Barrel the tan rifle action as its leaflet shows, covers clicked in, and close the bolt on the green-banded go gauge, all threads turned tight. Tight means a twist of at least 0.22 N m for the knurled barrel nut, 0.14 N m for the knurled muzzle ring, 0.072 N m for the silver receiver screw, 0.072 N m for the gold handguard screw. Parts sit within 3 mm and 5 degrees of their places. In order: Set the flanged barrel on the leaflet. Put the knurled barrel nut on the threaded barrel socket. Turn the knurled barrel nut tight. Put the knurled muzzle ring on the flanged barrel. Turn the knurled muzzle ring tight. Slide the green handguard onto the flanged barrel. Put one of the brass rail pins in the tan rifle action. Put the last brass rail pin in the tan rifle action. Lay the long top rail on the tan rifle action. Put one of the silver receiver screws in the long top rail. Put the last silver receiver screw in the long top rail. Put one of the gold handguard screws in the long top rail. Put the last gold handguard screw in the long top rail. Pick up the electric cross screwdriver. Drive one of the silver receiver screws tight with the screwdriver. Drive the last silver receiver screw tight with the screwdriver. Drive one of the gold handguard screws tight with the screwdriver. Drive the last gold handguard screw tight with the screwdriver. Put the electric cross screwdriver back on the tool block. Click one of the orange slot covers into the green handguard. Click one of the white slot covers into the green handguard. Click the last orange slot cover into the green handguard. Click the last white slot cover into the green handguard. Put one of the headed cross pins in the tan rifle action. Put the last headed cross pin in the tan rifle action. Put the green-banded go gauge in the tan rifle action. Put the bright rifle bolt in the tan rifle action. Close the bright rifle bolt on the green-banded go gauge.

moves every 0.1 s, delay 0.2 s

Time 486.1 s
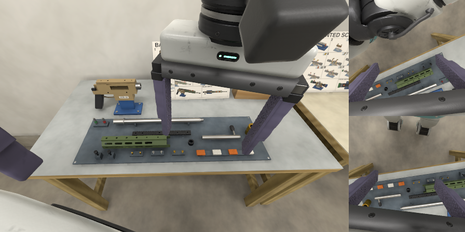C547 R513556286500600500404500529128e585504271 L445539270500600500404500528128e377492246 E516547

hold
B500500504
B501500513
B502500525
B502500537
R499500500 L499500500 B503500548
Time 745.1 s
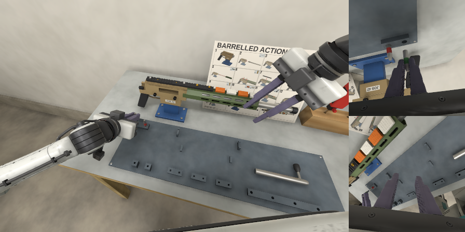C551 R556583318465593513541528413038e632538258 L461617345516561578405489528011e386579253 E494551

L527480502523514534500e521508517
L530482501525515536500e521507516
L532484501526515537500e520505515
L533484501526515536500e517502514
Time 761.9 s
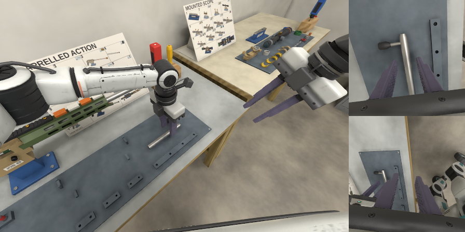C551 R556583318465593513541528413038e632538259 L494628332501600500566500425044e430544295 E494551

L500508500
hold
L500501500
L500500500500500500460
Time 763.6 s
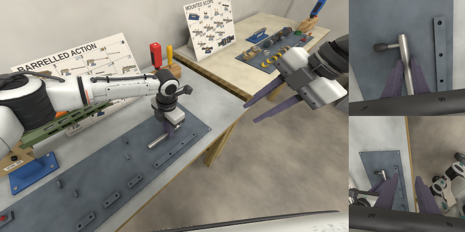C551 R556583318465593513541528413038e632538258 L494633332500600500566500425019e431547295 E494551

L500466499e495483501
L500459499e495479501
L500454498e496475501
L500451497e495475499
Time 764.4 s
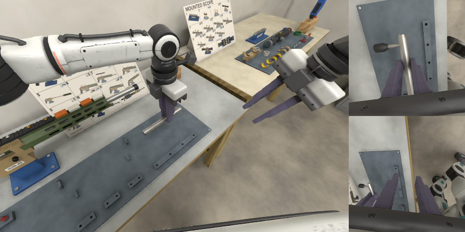C551 R556584318465593513541528413038e633538258 L494602331500600500566500425019e428531295 E494551

L500472498e501487498
L501482499e503491499
L501491499
hold
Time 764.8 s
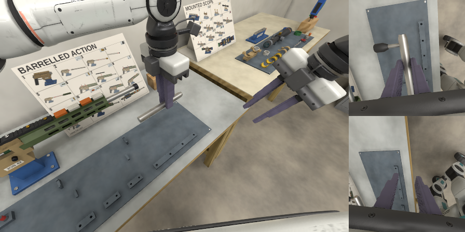C551 R556583318465593513541528413038e632538258 L494585330500600500566500425019e427522294 E494551

hold
hold
B500500503
B500500512
B500500525
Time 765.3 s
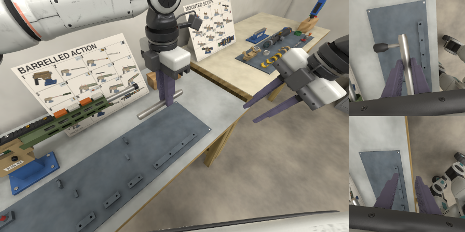C551 R556583318465593513541528413038e632538258 L494583330500600500566500425019e428521294 E494551

R499500500 L498499500 B500500538
B500500550
R499500500 B500500559
R499500500 L499499500 B500500566
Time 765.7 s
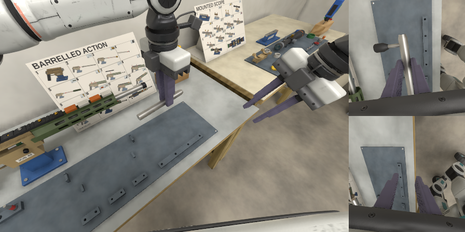C551 R556583318465593513541528413038e632538258 L494583330500600500566500425019e428521294 E494551

B500500571
B500500573
B500500573
B500500571
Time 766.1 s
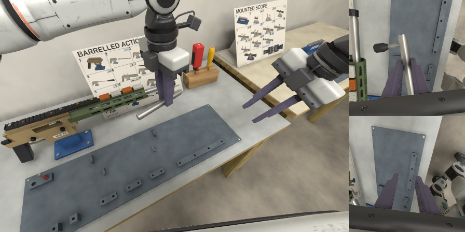C551 R555583318465593513541528413038e632538259 L493583330500600500566500425019e427521294 E494551

B500500566
B500500558
B500500549
B500500539
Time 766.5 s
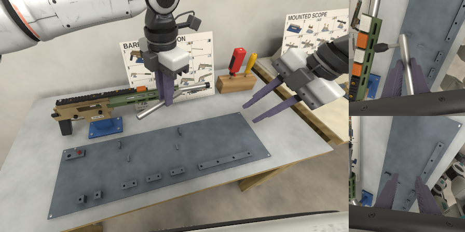C551 R556583318465593513541528413038e632538259 L493583330500600500566500425019e427521294 E494551

L501499500 B500500527
B500500513
R502500499 L502499499
hold
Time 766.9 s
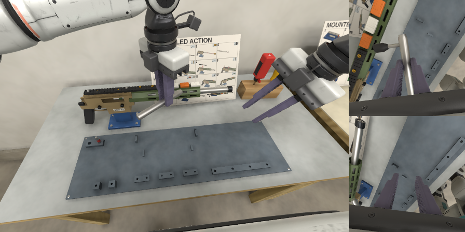C551 R556583318465593513541528413038e632538259 L494583330500600500566500425019e428521294 E494551

hold
hold
L499499500500499500500
L493498500500496500500
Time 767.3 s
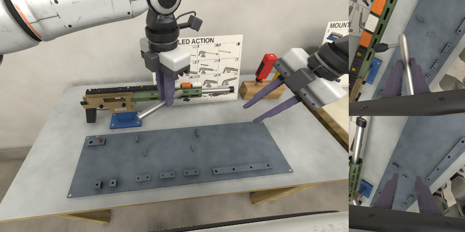C551 R556583318465593513541528413038e632538258 L494583330500600500566500425019e428521294 E494551

L485498501500491500500
L472497503500483500500
L461496504500476500500
L451495504500470500500e462496487
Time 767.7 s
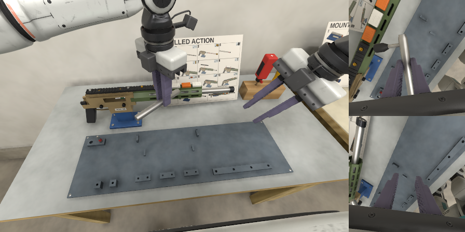C551 R556583318465593513541528413038e632538258 L491582330500600500571500430019e425521294 E494551

L444496505499465500500e459496483
L440497505499463500500e460498481
L440497505499463501500e464499480
L440499505500463501500e466502479
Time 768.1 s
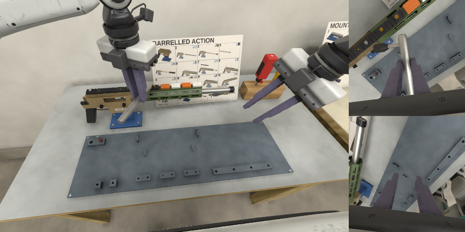C551 R556583318465593513541528413038e632538258 L470581332501600500595499468019e409520288 E494551

L440502505500463501500e469501478
L440505505500463501500
L441507506500463500500
L442511506500464500500
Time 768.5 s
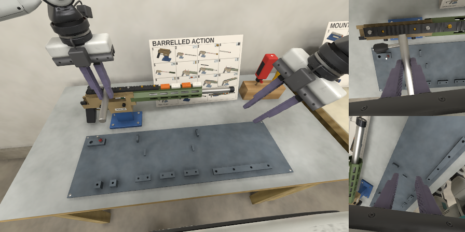C551 R556583318465593513541528413038e633538258 L443581335500600500597500525019e393520279 E494551

L442513505499464500500e482505482
L442515505500464501500
L443515506500465501500
L445518506500465501500
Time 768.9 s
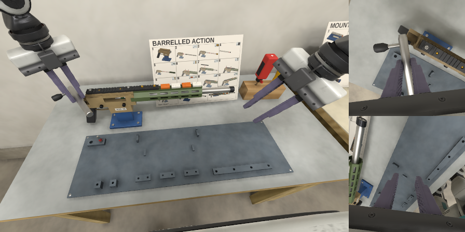C551 R556583318465593513541528413038e633538258 L417586337501600500568500573019e383524270 E494551

L448518507500466500500
L457517509500470500500
L470515511500475501500
L485511513500483501500e509502511
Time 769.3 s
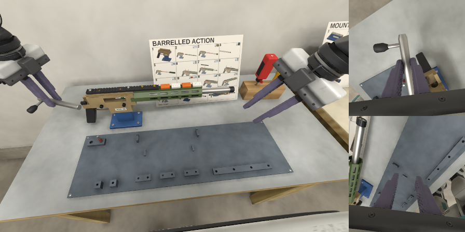C551 R556583318465593513541528413038e633538258 L393594340501600500521500598019e379528266 E494551

L497506513501490501500e509501512
L503502510501495501500e507500508
L505501506
L504499502
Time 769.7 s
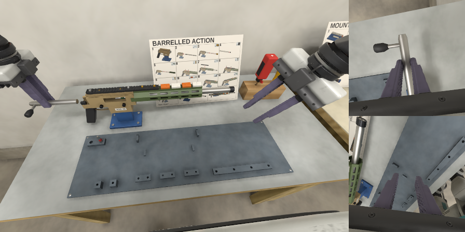C551 R556583318465593513541528413038e633538258 L384600345500600500492500600019e382530270 E494551

hold
hold
L500499500
hold
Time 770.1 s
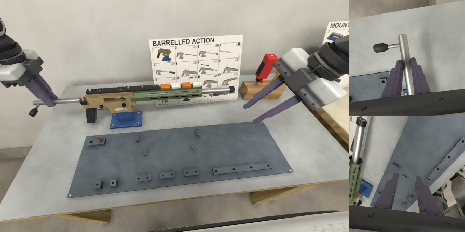C551 R556583318465593513541528413038e633538258 L386601347500600500490500600019e383530271 E494551

L502499500500500499500
L505498499500499499500
L506498499
L505498500
L506498500
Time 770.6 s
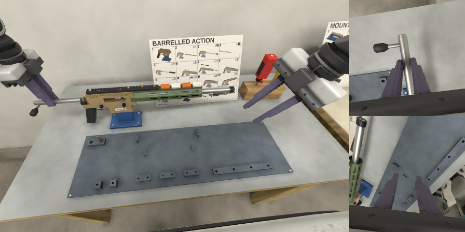C551 R556583318465593513541528413038e633538258 L386600347501600500490500599019e383530271 E494551

L506499500
L506499501
L506499501
L506499500
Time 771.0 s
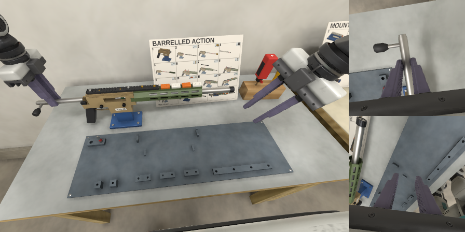C551 R556583318465593513541528413038e633538258 L389600347501600500490500599019e383530271 E494551

L505499500
L505499500
L506499500
L506498501
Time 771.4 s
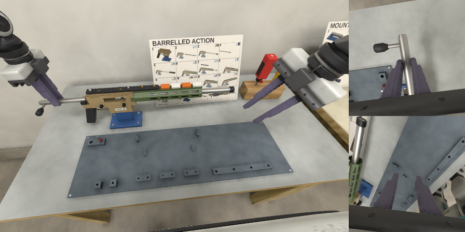C551 R556583318465593513541528413038e633538258 L391600347501600500490500599019e384530272 E494551

L505498501
L505499500
L506499500
L506499500
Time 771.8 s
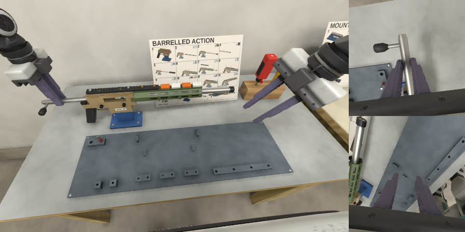C551 R556583318465593513541528413038e633538258 L394600347501600500490500599019e384530273 E494551

L506498501
L506498501
L506499501
L506499501
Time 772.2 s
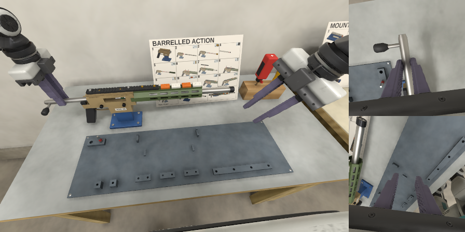C551 R556583318465593513541528413038e633538258 L396600348500600500490500599019e385530273 E494551

L506498500
L506498500
L506498501
L506499501
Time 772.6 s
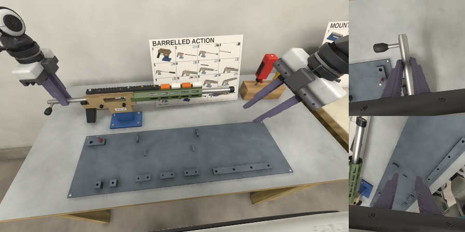C551 R556583318465593513541528413038e633538258 L399600348500600500490500599019e385530274 E494551

L506499501
L506499500
L506498500
L505498500
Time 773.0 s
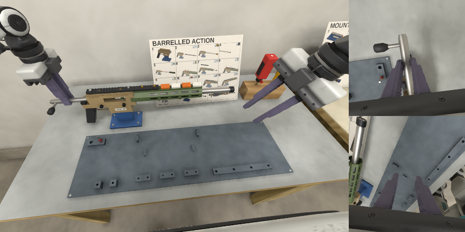C551 R556583318465593513541528413038e633538258 L401600348501600500490500599019e386530274 E494551

L505498501e503495503
L506499501
L506498501
L506498501
